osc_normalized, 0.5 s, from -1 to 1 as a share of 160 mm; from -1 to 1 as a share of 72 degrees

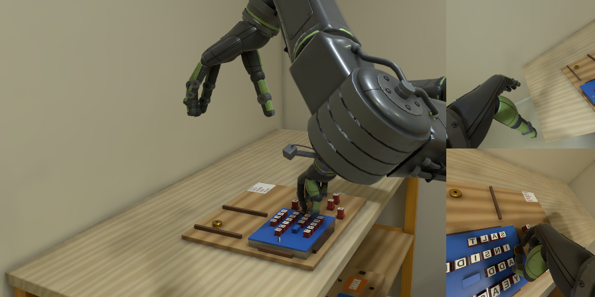R 414 -107 39, 2 13 -99, 59 -80 -9, 10, tips 17 30 107, 18 64 108, 6 45 64, -10 43 57, -22 41 52. L 442 254 369, 0 0 -100, -100 0 0, 96, tips 15 12 123, 21 -106 124, 4 -106 125, -13 -107 122, -28 -104 102. Base. Camera 147 936 515, 40 -87 -27, -91 -41 -5

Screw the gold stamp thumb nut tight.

[0.018, 0.007, -0.007, -0.005, -0.039, 0.303, 0.64, -0.022, -0.119, 0.044, -0.017, 0.100, 0.031, 0.000, 0.000, 0.007, 0.000, -0.009, 0.003, -0.002, 0.000, 0.007, -0.001, 0.005, -0.001, 0.000, 0.000, 0.000, -1.00, 0.000, 0.000, 0.000, 0.000, 0.000, 0.000, 0.000, 0.000, 0.000, 0.000, 0.000, 0.000, 0.000, 0.000, 0.000, 0.000, 0.000, 0.000]
